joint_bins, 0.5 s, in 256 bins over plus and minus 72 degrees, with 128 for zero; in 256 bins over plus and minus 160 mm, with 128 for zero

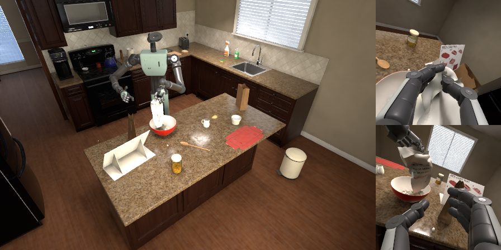R joints -2 51 -8 117 -20 2 116, 596 -205 1210, 76 64 -10, 62 -67 42, 36, tips 0 -27 145, 23 26 146, 0 26 147, -23 26 147. L joints 32 15 -26 108 -6 -67 148, 735 102 1278, 92 -13 -38, 4 -91 41, 0, tips 0 5 144, 23 3 145, 0 -13 150, -23 -28 145. Torso joints 926. Base. Camera 2543 367 2303, -81 1 -59, 1 100 0

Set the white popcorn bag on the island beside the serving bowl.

128 128 128 128 128 128 128 72 128 128 128 128 128 128 128 128 128 128 128 128 128 128 128 128 128 128 128 0 128 128 128 128 128 128 128 128 128 128 128 128 128 128 128 128
